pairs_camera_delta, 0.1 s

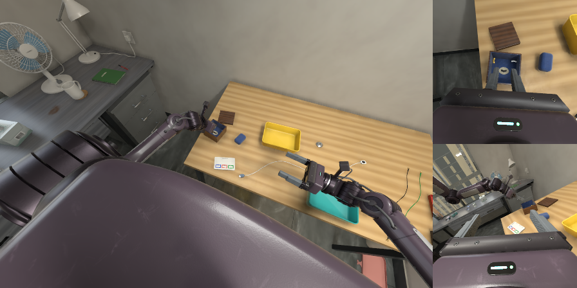R 260 74 572, -84 -43 33, 53 -51 68, 110. L -25 -104 837, 36 -4 93, 82 49 -29, 26. Camera 785, 0 -50 -86

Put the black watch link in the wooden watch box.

R: position x=+0 y=+0 z=+0 rotation rx=+0.0 ry=+0.0 rz=+0.0 | L: position x=-11 y=+3 z=-23 rotation rx=+1.5 ry=+0.8 rz=-0.5 grip=+40
